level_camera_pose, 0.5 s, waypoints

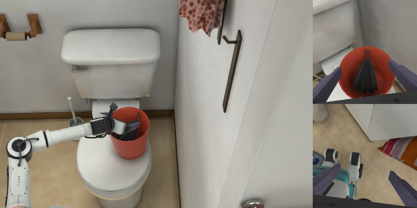R 41 1221 304, 0 100 0, 73 0 -69, 128. L -146 1488 1068, 31 70 64, 90 0 -44, 123. Camera 1755, 0 79 61, 100 0 0
R510805326500600500573500431128 L464872517531570564590500456123

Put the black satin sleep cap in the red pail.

L459859509531570564590500457128
